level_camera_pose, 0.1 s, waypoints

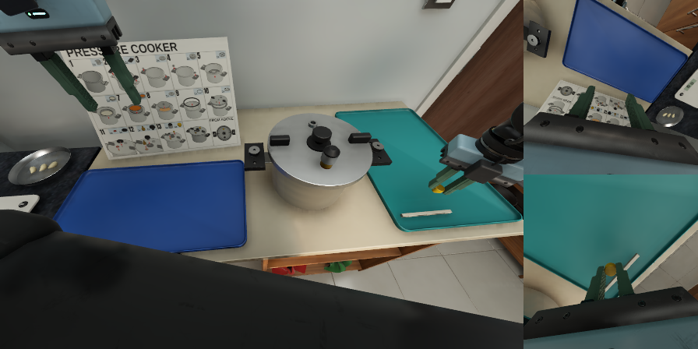R 432 354 230, 1 100 1, 82 0 -57, 20. L -241 153 266, 0 100 0, -96 0 -29, 56. Base. Camera 423, 0 80 60, 100 0 0
R608589307501600501582500443020 L440538317500600500404500471056 B500500500

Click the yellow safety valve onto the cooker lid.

R602583309500600501582501442000 L440538317500600500404500472056
